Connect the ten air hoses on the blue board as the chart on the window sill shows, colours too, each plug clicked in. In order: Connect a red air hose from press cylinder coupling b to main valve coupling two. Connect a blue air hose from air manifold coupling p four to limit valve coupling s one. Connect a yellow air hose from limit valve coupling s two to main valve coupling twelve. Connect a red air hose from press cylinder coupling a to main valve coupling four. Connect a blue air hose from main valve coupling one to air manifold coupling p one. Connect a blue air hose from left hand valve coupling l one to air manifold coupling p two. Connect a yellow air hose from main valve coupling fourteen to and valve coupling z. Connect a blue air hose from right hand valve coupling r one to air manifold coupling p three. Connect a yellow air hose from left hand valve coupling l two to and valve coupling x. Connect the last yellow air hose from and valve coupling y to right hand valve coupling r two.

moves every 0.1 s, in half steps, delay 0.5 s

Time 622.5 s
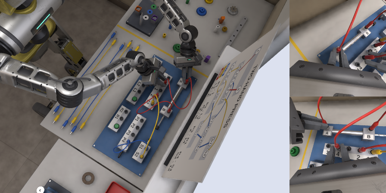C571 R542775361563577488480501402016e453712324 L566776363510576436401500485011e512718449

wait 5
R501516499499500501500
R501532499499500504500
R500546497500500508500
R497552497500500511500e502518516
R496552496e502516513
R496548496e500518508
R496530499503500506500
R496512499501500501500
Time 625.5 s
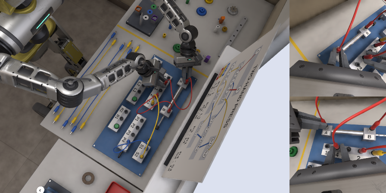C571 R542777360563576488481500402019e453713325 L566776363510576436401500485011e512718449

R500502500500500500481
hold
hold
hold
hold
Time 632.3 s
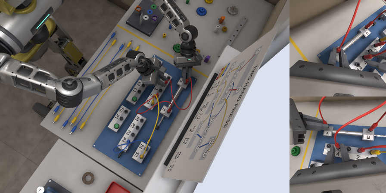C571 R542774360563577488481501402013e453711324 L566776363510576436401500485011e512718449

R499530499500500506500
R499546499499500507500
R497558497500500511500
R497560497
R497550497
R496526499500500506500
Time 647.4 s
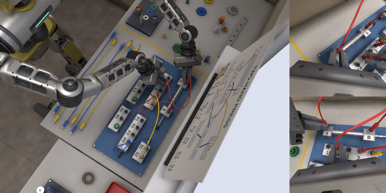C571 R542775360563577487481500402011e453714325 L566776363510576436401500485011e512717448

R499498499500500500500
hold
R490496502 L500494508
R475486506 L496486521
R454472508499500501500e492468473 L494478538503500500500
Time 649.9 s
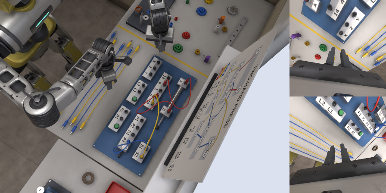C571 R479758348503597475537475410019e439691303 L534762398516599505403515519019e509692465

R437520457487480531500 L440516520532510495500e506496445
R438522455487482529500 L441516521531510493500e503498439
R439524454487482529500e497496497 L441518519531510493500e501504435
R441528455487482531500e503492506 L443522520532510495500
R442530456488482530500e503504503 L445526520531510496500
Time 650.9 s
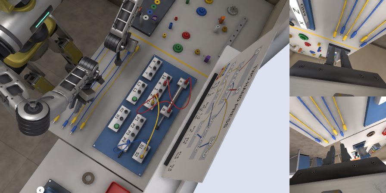C571 R444769324466577447576489436019e434691297 L502770409533578553411507545019e511689438

R494516497 L497514500
hold
hold
hold
hold
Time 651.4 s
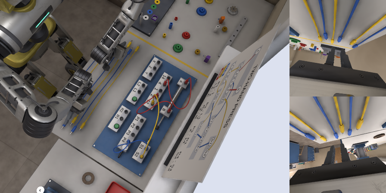C571 R433780315459565436584501446019e436699297 L493781413539564566414500551019e509700420

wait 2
R501514499500498500500 L500514500
R503528497500496500500 L500528500500498500500
R503528497 L500532500
R500520500 L501528499
L500518500
R499504501 L500510500
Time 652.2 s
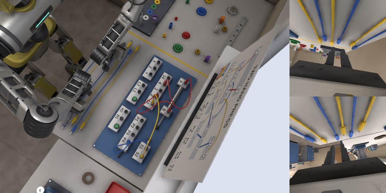C571 R433781315459565435585500447019e436701297 L492781413540564566414500552019e508702419

R497500503
R494500503
hold
R496500502
hold
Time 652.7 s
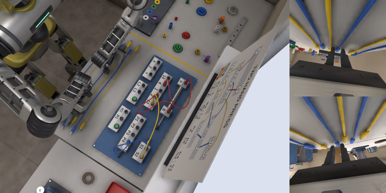C571 R433787315460564435586500448019e437705298 L493788413539564567414500551019e508707418

hold
R500504500
R503508500
R503510500
R501510499
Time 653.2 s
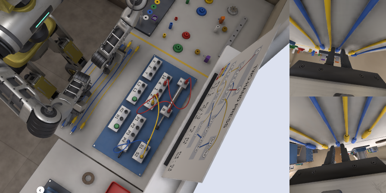C571 R432787315460565435586500448019e437705298 L492789413539564567414500551019e508707418

hold
hold
R500502500500500500481 L500500500500500500481
hold
R500502500
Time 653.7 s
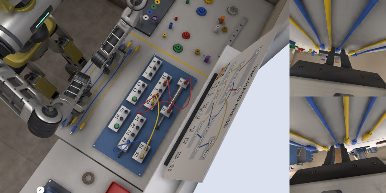C571 R432788315460565435586500448019e437706299 L493789413539564567414500551019e508707418

hold
R500498500 L500498500
R506482503503502497500 L500482494497498500500
R514464505503504494500 L504464487493494499500
R527456506507510484500 L508458480483488498500
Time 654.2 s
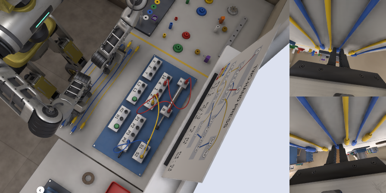C571 R433789315460564434586500448011e437706299 L493789413539564566414500551011e508707418

R538458506511516474500 L513458474474484495500
R543464504513518471500 L519462471471480492500
R545470504513518471500e473464482 L520466470470478494500
R548476504513518471500 L523470467470480494500
R548478504513518471500 L526474467470480494500
R548482501512518470500 L527478465470480494500e502478532
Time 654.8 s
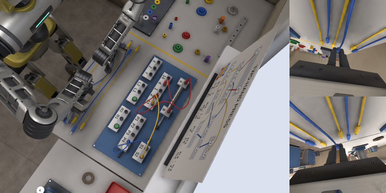C571 R436782316462568438584497445011e435701297 L493783410537568564412504547011e509702421

R551484501512520470500 L527480465470480494500e499476527
R552484503513520471500 L527482462469480492500e501484528
R552486503513518471500 L527482462469480492500
R551488501512518470500 L529484464470480494500
R551490501512518470500 L530486462470480494500
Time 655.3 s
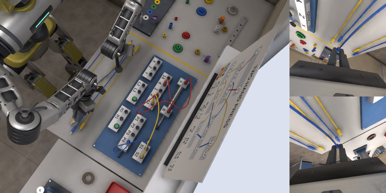C571 R450774317475586455568482429011e427693291 L500773401530583548405521523011e511694431

R551490501513518471500 L530488462470480494500
R551490501513518471500 L529490464470480494500
R551492501513518469500 L529492464469478492500
R551494501513518469500 L529492461469478492500
R551494501513518471500 L529492461470480494500
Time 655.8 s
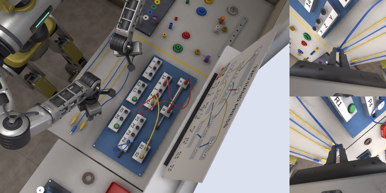C571 R462770318491594467550476417011e421691287 L507768392528591530404529500011e511690439

R551494501513518471500e491504495 L530496462470480494500
R551496501512520470500 L529498464470480494500
R552496500512520470500 L527498462470480494500e500502506
R552496500513518471500 L529498461469480492500e502508504
R552496500515518470500 L529500461469480492500e503516503
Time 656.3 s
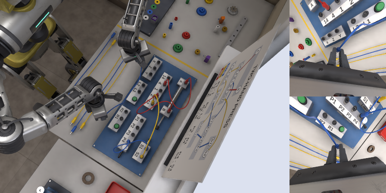C571 R476768318514597479528476407011e417693284 L515765381530595508409531472011e512691444

R551498501513518469500 L529502464470480494500e503516503
R550500500512518470500 L529504464470480494500
R550502500513518471500 L529506461470480494500
R552502500512516473500 L529508461469480492500
R552504500508512477500 L527510462469480492500
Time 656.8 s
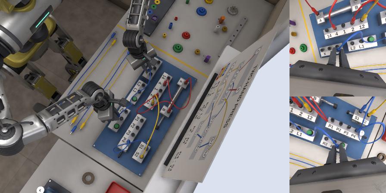C571 R492766318539591486502484401011e416696283 L523764370537592486420523445011e512693446

R552508500505508486500 L527512465471480492500
R549512497504506493500 L527516468480486495500
R544516497 L526518472487492496500
R525510499 L516512483
hold
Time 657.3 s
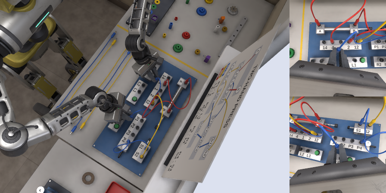C571 R506767318559580488484498401011e417703283 L531766359546583469433509426011e513699446

hold
R499500499 L499500501
hold
hold
hold
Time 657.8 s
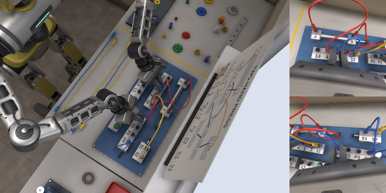C571 R516770318563577488480501402011e424708287 L537770352552577462441501419011e513706442

R500506500 L500506500
R500514500 L499512499
R500516500 L499516499
R500512500 L500514500
R500510500 L500510500
R500510500 L500508500
L500508500
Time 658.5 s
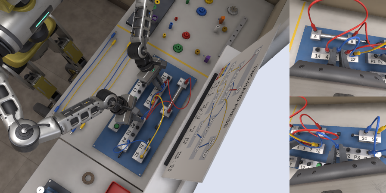C571 R516771318563577488480501402011e423708287 L537770353552577462441501419011e513706442

hold
hold
hold
L500518503
R499508499 L500530506502500504500
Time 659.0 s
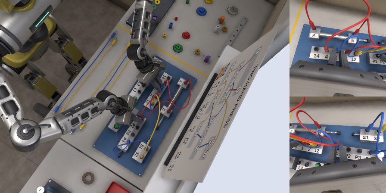C571 R516773318563576488480501402011e424710287 L537773352552576462441501419011e513708442

L502538507504498507500
R499510499 L500544508509498508500
R497520500500500506500 L500552511
R496530499 L500556511509500508500
R494542497500500508500 L499552513510498510500
R493550496502500513500 L499554513
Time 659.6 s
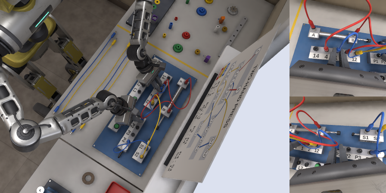C571 R516773318564576488480501402011e424710287 L537774352552576461440500420011e513709442

R491554495502502516500
R491560495502502516500 L500552511
R490562496 L500532508507500507500
R489556495502502516500 L499512504503500503500
L500502503
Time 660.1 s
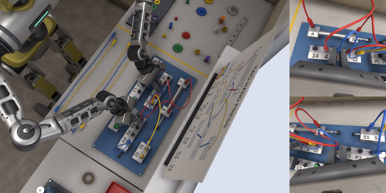C571 R516774318564576488481500402011e424711287 L537775352552576462441500420011e513710441

R490552493 L499496501501498501500
R493532496502502510500
R494512497502502504500
R496502499501500501500 L500494503
R499496499
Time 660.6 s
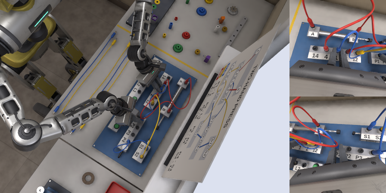C571 R516776318563576488481500402011e424712287 L537775352552576461441500420011e513711442

R499494499 L500494503501500499500
hold
hold
R497494500499502499510 L500494503501500499510
R497494500499502499508 L500494503500500500508
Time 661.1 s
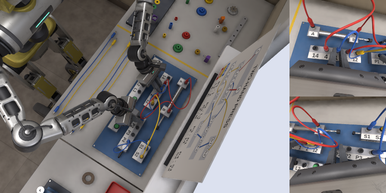C571 R516776318563577488481501402011e424712287 L537775352552577462441500419011e513711442

hold
hold
R490496502 L492496506
R472484504 L476484516
R452474507497496506500 L461474529506502500500
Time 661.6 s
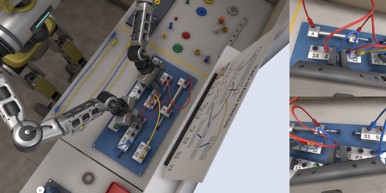C571 R516776318563577488481501402014e424712287 L537775352552577462441500419011e513710442

R437472512495492514500 L450472541514510502500
R434476515492488520500 L449476545523516505500
R438484513489484526500e488460492 L456484544530518506500e497460511
R444492510487482529500e496458499 L462490541533520506500
R445494509487480529500 L464494541531522508500
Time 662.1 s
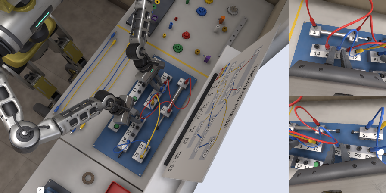C571 R513773318563577488480500402019e422711286 L535773354552577462441500419019e513709444

R447496510488482530500 L464496543531522508500
R445496509488482530500 L464496543531522508500
R445498509487482529500 L464498543533520506500
R445500509487482529500 L464500543533520506500
R445500509487482529500 L466500542531522508500
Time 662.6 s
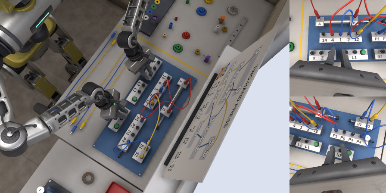C571 R497768321549586487493489401019e417702283 L522767366544585473430514430019e513701449

R445500509487482529500 L467502543531522508500e498482493
R445500509487482529500 L467502546530520506500e497480489
R445502509489482529500 L467502546531520505500e498486487
R444504507489484529500 L467502546533522506500
R444504507487482529500 L467502546531522508500
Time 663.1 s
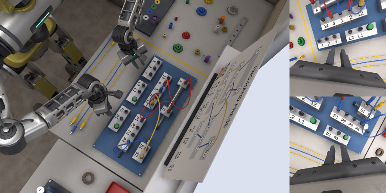C571 R482767324527595483515479403019e417696284 L512766377535593491416527452019e512696449

R444504507487482529500 L467504546531520508500
R446504507487482529500 L469504548533520506500
R445504506487482529500e522492515 L470504546533520506500
R444504507487482529500e523492516 L472506547530522506500
R444506507488482527500e523500516 L470508549530522506500
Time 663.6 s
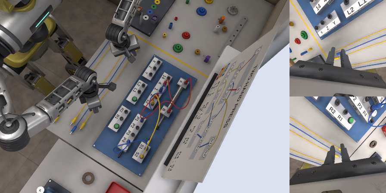C571 R466767326505597475537475411019e420693286 L504767390530595512408532479019e512692447

R444508507488484527500e526506519 L470508549531520508500
R442510506488484530500e529508522 L473508549533520506500
R444510504487482529500 L475508550533520506500
R444512504487482529500 L473512549531522508500
R445516503487482529500 L473516549530522506500
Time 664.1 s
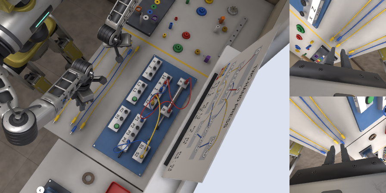C571 R451768328485591462559477422019e426691291 L495768403529589534404528507019e512691443

R448522503488482527500 L477520547530522506500
R449528504489482529500 L479526546533520506500
R458534504489486526500 L481534537528518505500
R472540501492490517500 L488542527518512504500e493536463
R486534500496494510500 L493534516509506503500e494526478
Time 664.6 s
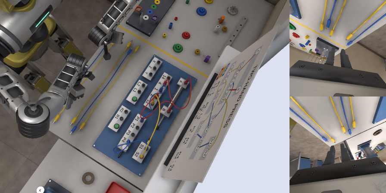C571 R437770329471581449574485434019e434694297 L488770415532580551407518531019e512694436

R494518500 L497516506504502501500e498516493
hold
hold
hold
hold
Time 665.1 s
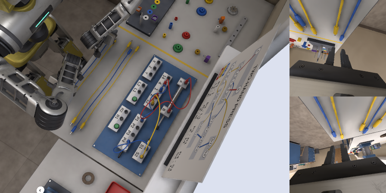C571 R424777330461566436585499448019e442705304 L483777427540565564414502551019e511704426

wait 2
R499518501500502500500 L500518500500498500500
R499536501500506500500 L499536501500494500500
R500536500 L499538501
R500528500 L500528500
R500518500 L500518500
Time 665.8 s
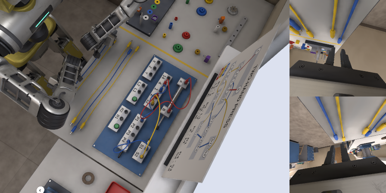C571 R423781330461564434586501449019e443707305 L482781428540564566415500552019e510706425

R500510500
L500502500
hold
hold
R500502500501500499481 L500502500500500500481
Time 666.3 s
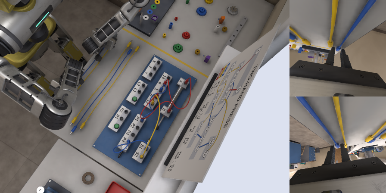C571 R423788330459564435585501447019e443712306 L482788428538564567413500550019e510711424

hold
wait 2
R501492501 L499492499499500501500
R510474501501502499500 L498474490496500502500
R523456499504506490500 L504458479490498505500
R537452496508512480500 L508454469480496506500
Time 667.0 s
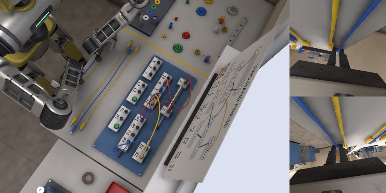C571 R423789330459564435585500447011e443712306 L482789428539564567413500550012e510712424

R548456493512518473500 L512456461473494508500
R551462490513520471500 L514462456472492509500
R553468487513518471500 L517468453471492511500
R556472487512518470500 L518472451469494509500
R558476486512518470500 L520476450471494508500
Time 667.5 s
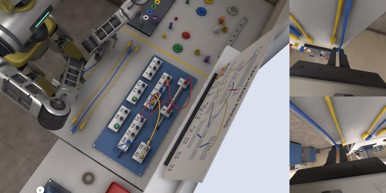C571 R425783330460567437584498445011e442708304 L482784426537567565413500550011e511707426

R558478486512518470500 L520480450471494508500
R558480486512518470500 L521482448471494511500
R559482484512518470500 L521482448471494511500
R560486486513518471500e470488482 L521484448469494509500
R560488486513518471500 L523486447469492509500
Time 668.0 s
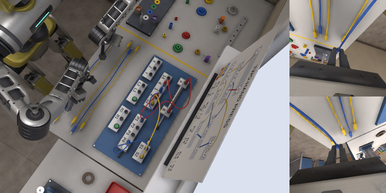C571 R439773328471583452571485431011e432695294 L486774414527585546410505543011e512695439

R559488484512518470500 L524488448469492509500
R559488484512518470500 L524490448469494509500
R559490484512518470500 L524492448471494508500e498504523
R558492486512518470500 L523494450471494508500
R560494486513518469500 L523494447469494509500
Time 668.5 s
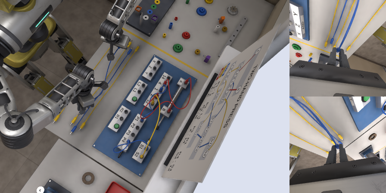C571 R455768324488593466552477418011e422691288 L492768400517596522407508536011e512693450

R560496486513518469500 L524494448471494511500
R560498486513518471500 L524496448471494511500
R560498486513518471500e491508495 L524500448469494509500
R559500487512518470500 L527500448469492509500
R558502486512518470500 L525502450471492508500
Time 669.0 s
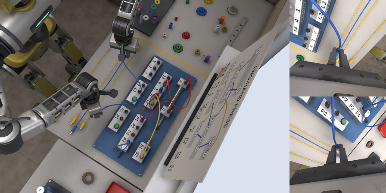C571 R470766320508597476532475409011e416693284 L498766387509600498404509528011e511695457

R558504486512518470500 L524504448469494509500
R560506486512518470500 L524508448469494509500e501524501
R559508487513520469500 L524510448469494509500
R558512488513518469500 L521512448471494508500
R555516489511516474500 L520516453476494508500
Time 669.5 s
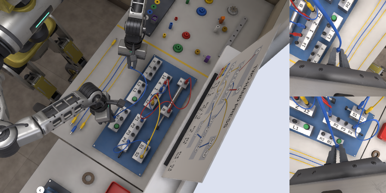C571 R486765316531594485509481402011e413696282 L504765373500595470402506521011e511701460

R548520490508510483500 L514518459485496505500
R534516493504506490500 L508518469493498502500
R514508497 L502508486497500500500
L500500497
hold
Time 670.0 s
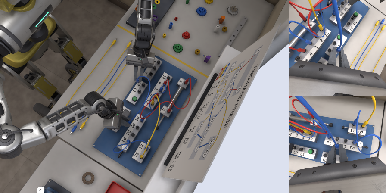C571 R502766312554583488488494401011e414704281 L511766359494583445401502513011e511708460

hold
hold
R500500500
hold
hold
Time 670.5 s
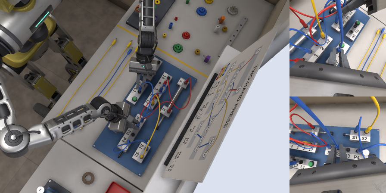C571 R512770310563577488480500402011e416709283 L514770351493577436401500511011e512713456

R501506501 L500504500e500510503
R501512501 L499508501
R501514501 L499508501
R501510501 L500506500
R500512500 L500512500
R500510500 L499512499
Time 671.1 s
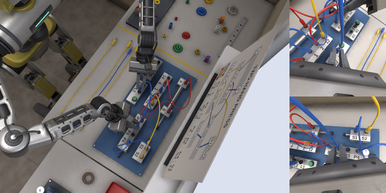C571 R511770310563577488480500402011e416709283 L514770351493577436401500511011e512713456

L500508500
hold
hold
R497506500 L500518503503500500500
R497508500 L500530506504500501500
